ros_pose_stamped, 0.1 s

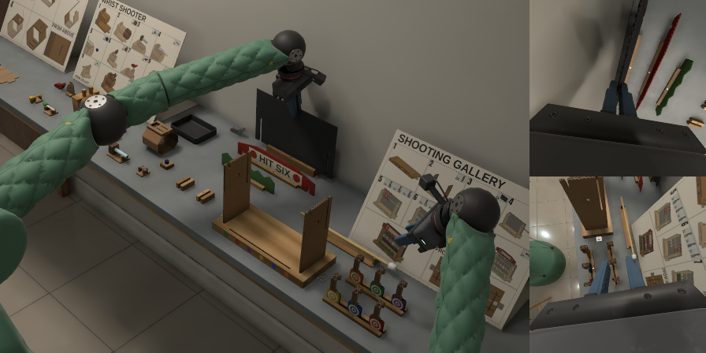R 831 -390 209, 18 64 -75, 98 -5 19, 29. L 1117 121 179, 24 -1 -97, -97 5 -24, 6. Base. Camera -215 -821 1124, 64 50 -58, 64 -77 4
right_pose: {position: {x: 0.8307, y: -0.3900, z: 0.2091}, orientation: {x: -0.654, y: -0.668, z: -0.310, w: 0.170}}
right_gripper: {position: 0.0287}
left_pose: {position: {x: 1.1174, y: 0.1206, z: 0.1789}, orientation: {x: -0.684, y: 0.720, z: -0.087, w: 0.083}}
left_gripper: {position: 0.0062}
base: {forward: 0.0000, left: 0.0000, turn_left: 0.000}

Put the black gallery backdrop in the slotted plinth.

right_pose: {position: {x: 0.8308, y: -0.3899, z: 0.2090}, orientation: {x: -0.654, y: -0.668, z: -0.310, w: 0.170}}
left_pose: {position: {x: 1.1158, y: 0.1186, z: 0.2082}, orientation: {x: -0.683, y: 0.719, z: -0.095, w: 0.092}}
left_gripper: {position: 0.0005}
